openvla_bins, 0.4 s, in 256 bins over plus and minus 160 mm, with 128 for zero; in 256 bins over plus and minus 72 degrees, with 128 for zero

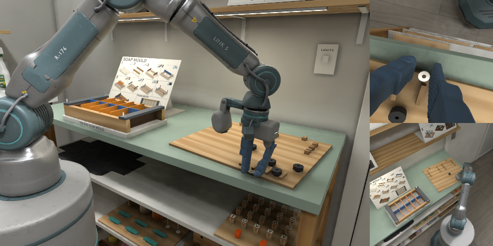R 173 126 723, -5 94 34, -76 -26 60, 24. Base. Camera 359, 1 -95 -30

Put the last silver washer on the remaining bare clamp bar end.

143 133 116 128 128 128 68 128 128 128
